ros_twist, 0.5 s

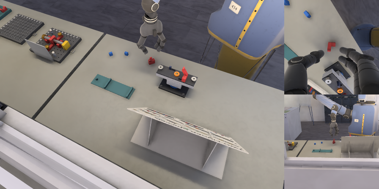R 602 -208 974, 1 1 -100, -95 30 -1, 45, tips 0 -35 177, 15 33 178, -15 33 178. Base. Camera 1089 376 1746, -29 -44 -85, -77 64 -6

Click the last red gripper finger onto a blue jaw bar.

twist: {linear: {x: -0.001, y: -0.009, z: -0.036}, angular: {x: 0.00, y: 0.00, z: -0.02}}
gripper: {position: 0.046}
thumb: {thumb_x: 0.000, thumb_y: 0.000, thumb_z: 0.000}
index: {index_x: 0.000, index_y: 0.000, index_z: 0.000}
middle: {middle_x: 0.000, middle_y: 0.000, middle_z: 0.000}
cmd_vel: {linear: {x: 0.000, y: 0.000}, angular: {z: 0.000}}
